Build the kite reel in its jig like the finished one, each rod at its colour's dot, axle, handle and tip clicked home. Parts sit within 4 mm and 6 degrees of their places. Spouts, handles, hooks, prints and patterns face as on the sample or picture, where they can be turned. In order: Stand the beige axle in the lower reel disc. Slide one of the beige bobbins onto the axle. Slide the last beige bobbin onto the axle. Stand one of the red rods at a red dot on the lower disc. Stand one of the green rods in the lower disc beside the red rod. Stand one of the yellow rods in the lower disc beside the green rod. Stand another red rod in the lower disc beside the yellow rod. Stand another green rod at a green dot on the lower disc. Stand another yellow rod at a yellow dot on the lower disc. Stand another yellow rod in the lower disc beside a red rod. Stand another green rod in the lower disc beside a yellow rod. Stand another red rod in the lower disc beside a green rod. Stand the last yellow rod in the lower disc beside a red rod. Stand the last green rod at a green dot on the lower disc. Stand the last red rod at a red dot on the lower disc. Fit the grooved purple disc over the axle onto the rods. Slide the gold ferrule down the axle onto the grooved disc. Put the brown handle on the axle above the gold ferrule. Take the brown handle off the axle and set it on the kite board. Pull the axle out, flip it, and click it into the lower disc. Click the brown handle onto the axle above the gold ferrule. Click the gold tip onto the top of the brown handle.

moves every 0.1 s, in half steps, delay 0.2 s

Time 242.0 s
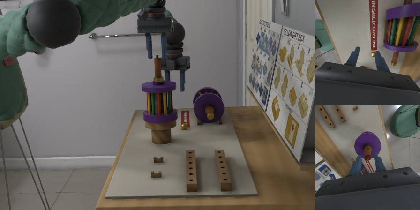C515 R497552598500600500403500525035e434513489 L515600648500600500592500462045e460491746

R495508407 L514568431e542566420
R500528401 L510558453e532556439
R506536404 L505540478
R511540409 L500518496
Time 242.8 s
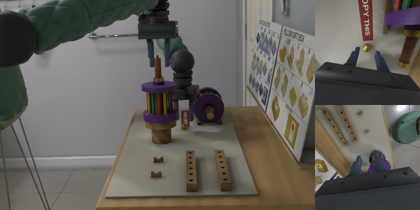C515 R499559560500600500403500525035e411524469 L519620630500600500593500462045e469503730

R534530405
R533520411
R530512419
R522502438
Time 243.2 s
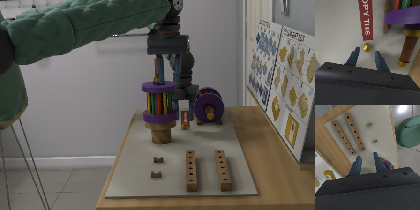C515 R506567539500600500403500525035e404527464 L519620630500600500592500462045e468503730

R511498457
R502496482
hold
hold
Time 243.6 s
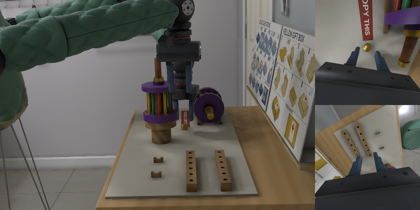C515 R510569527500600500403500525035e401528463 L519620630500600500592500462045e468503730

hold
hold
L498504502
L498514502
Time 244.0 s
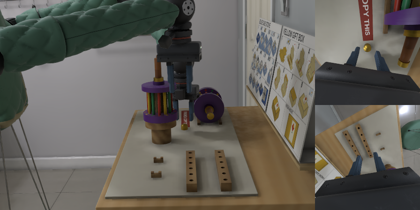C515 R510569527500600500403500525035e402528463 L519620630500600500592500462045e468503730

L498526502
L498534502
L498530504
L498520504
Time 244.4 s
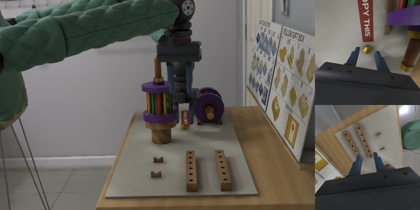C515 R510569527500600500403500525035e402528463 L519625630500600500593500462045e470506729

L498506502
hold
hold
L498496502500500500460
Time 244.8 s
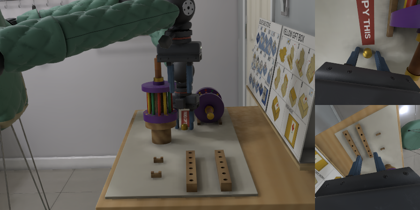C515 R510569527500600500403500525035e401528463 L519628630500600500593500462045e470508729

L500498502500500500460
L500498502500500500460
L498496502500500500474
hold
hold
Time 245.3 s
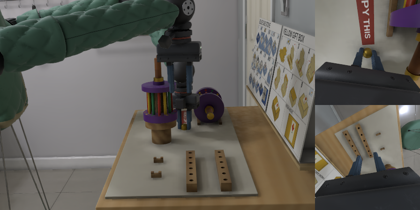C515 R510569527500600500403500525035e402528463 L519628630500600500592500462024e470508729

L498488502
L498474502
L498448502e497482494
L498420502
L498398500
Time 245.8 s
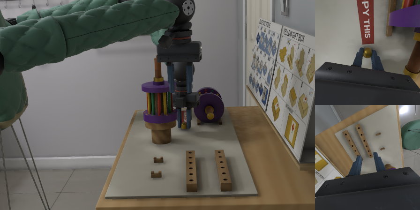C515 R510569527500600500403500525035e401528463 L519625630500600500593500462024e469505729

L496390500
L494384497e484452500
L493386495
L489384489
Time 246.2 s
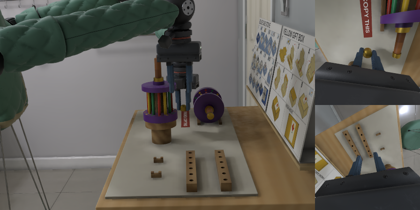C515 R510569527500600500403500525035e401528463 L519604629500600500593500462024e465493733

L486390484
L484392480e486460480
L479394473
L472392464
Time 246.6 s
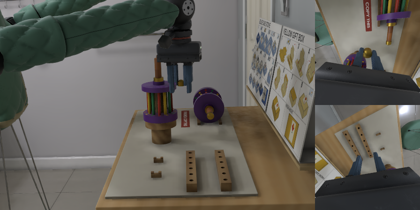C515 R510569527500600500403500525035e402528463 L517580626500600500592500462024e460482733

L467402458
L460410449e491468455
L453424438e493468445
L444444431e497478439
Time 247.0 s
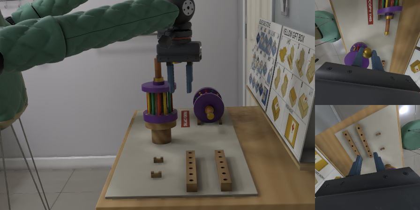C515 R510569527500600500403500525035e402528463 L511559618500600500592500462024e455471728

L440468428e502488438
L450490444
L470508468
L485514488
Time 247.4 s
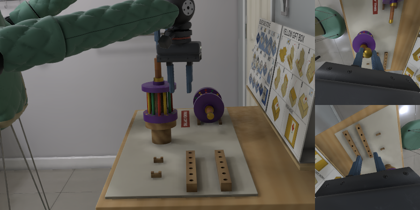C515 R510569526500600500403500525035e402528463 L500549603500600500592500462024e453465718

L494508499
hold
hold
hold
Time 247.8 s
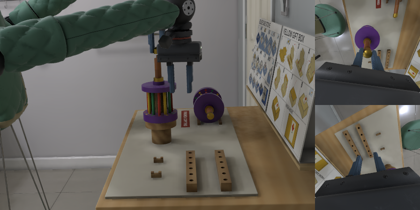C515 R510569527500600499403500525035e402528463 L497552600500600500593500462024e454466717

hold
L498500504
L498506504
L498508504
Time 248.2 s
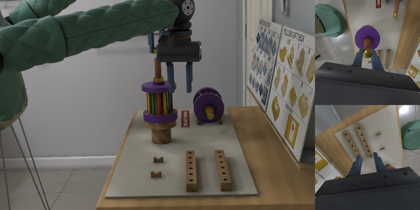C515 R510569526500600500403500525035e402528463 L497552600500600500592500462024e454466717

L496508503
L496510502
L498514502
L498516502
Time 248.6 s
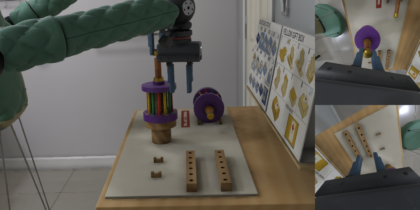C515 R510569527500600499403500525035e402528463 L497554600500600500592500462024e454467717

L498520502
L500524502
L500522502
L498522504
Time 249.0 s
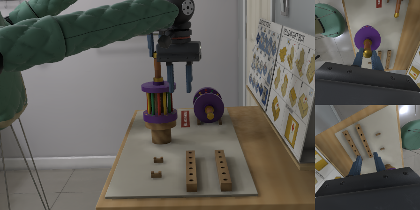C515 R510569527500600500403500525035e402528463 L497556600500600500593500462024e455468716

hold
hold
hold
L498504502
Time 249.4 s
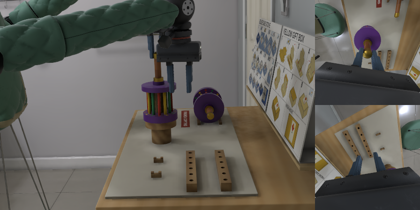C515 R510569527500600500403500525035e402528463 L497556600500600500592500462024e455468717

L498492502
L496490503e504504486
L496490503
hold
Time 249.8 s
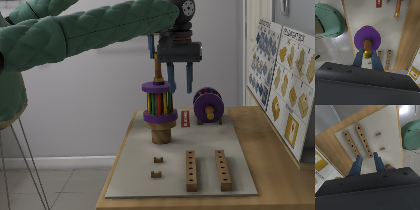C515 R510569527500600500403500525035e402528463 L497556600500600500592500462024e455468717

hold
hold
hold
L498496502
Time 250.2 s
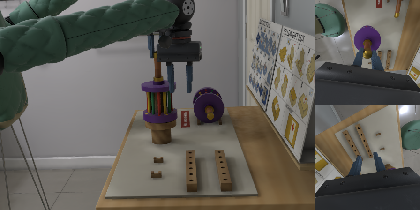C515 R510568527500600499403500525035e402528463 L497556600500600500592500462024e455467717

L498500502500500500515
hold
hold
hold
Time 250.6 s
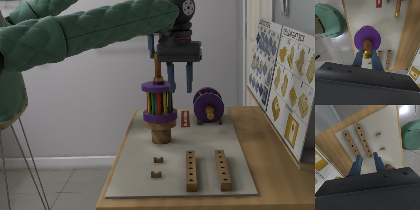C515 R510569527500600500403500525035e402528463 L497556600500600500592500462026e455468717

L498496502
L498484504
L499466508
L505442525
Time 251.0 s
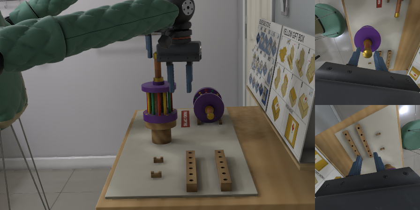C515 R510569527500600500403500525035e402528463 L497556600500600500592500462039e454467717

L509424543500500500511e487486523
L505416557e482480536
L497422560e481482538
L494444550
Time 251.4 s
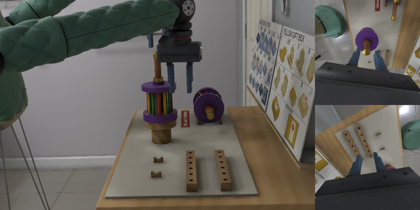C515 R510569527500600500403500525035e402528463 L499543606500600500592500462043e450462724

L496466534
L498486516
L499494506
hold
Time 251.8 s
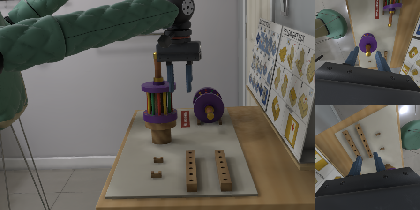C515 R510568527500600499403500525035e402528463 L498533615500600500592500462050e447459731

hold
hold
hold
L496498503
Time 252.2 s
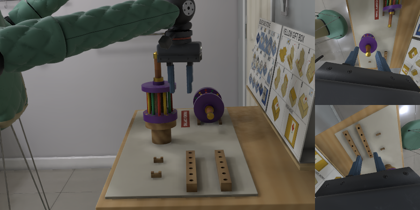C515 R510569527500600500403500525035e402528463 L498533615500600500592500462050e447459731

hold
L498498504
hold
hold
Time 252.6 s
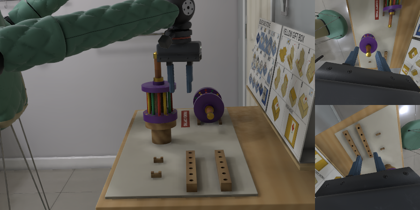C515 R510569527500600500403500525035e402528463 L498533615500600500592500462050e447459731

hold
hold
hold
hold
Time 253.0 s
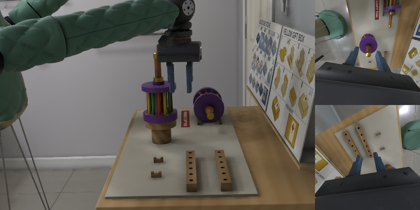C515 R510569527500600500403500525035e402528463 L498533616500600500592500462050e447459731

hold
hold
hold
hold
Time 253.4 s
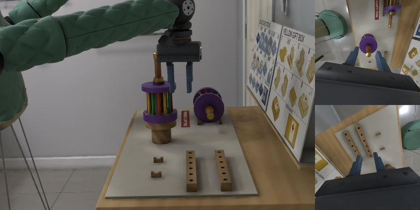C515 R510569527500600500403500525035e402528463 L498533616500600500592500462050e447459731

done
